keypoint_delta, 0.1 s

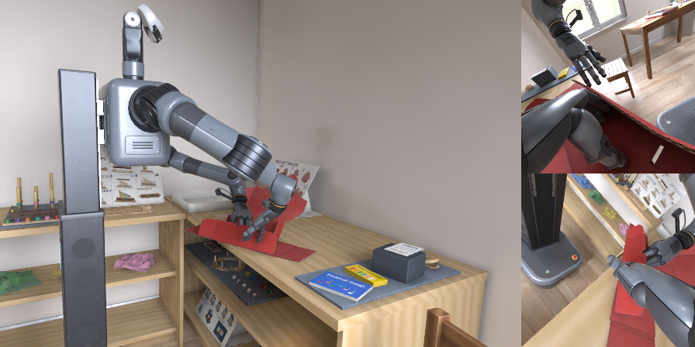R 33 403 1166, 16 98 -14, -67 21 71, 27, tips 59 103 74, 33 140 100, 6 153 102, -19 123 117. L -84 435 1369, -18 97 -15, -53 3 84, 70, tips 16 -1 124, 28 -95 125, 6 -80 123, -13 -40 67. Base. Camera 1216, 0 13 99, 100 -3 0

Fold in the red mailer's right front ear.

R488508511495502503499499495t499500500i500502497r497529468 L500513497486499515501501485t500500499i500498500m500466501r500501500 B500500500
